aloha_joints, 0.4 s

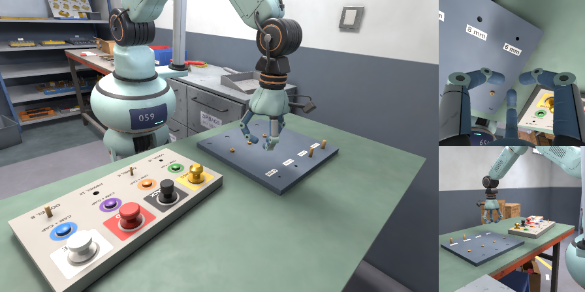R joints -11 40 85 -3 47 101, 548 111 93, 0 -1 -100, 5 -100 1, 26, tips 0 -21 132, 18 11 133, -18 10 133. Torso joints 282. Base. Camera 922 -316 383, -70 53 -47, 59 81 4
[-0.199, 0.705, 1.486, -0.052, 0.823, 1.757, 0.18, 0.000, -0.021, 0.132, 0.018, 0.011, 0.133, -0.018, 0.010, 0.133, 0.282, 0.000, 0.000, 0.000]

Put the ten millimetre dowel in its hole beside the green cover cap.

[-0.346, 0.828, 1.276, -0.067, 0.911, 1.907, 0.18, 0.000, -0.021, 0.132, 0.018, 0.011, 0.132, -0.018, 0.010, 0.133, 0.282, 0.000, 0.000, 0.000]
